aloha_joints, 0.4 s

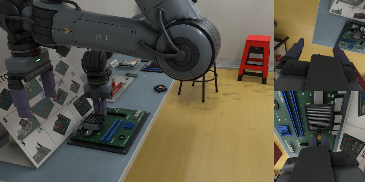R joints -3 24 -52 96 -39 -71 -4, 210 -83 52, 0 0 -100, 99 11 0, 14. L joints -38 6 -4 142 7 -103 0, 212 242 265, 0 0 -100, 0 -100 0, 94. Torso joints 714. Base. Camera -187 721 550, 27 -86 -42, -96 -27 -5
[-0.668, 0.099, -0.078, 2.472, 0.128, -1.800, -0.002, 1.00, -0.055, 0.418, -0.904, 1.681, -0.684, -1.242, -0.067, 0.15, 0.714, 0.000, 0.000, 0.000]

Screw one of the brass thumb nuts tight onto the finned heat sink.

[-0.669, 0.099, -0.079, 2.472, 0.127, -1.800, -0.001, 1.00, -0.220, 0.343, -0.773, 1.711, -0.306, -1.305, 0.339, 0.00, 0.714, 0.000, 0.000, 0.000]
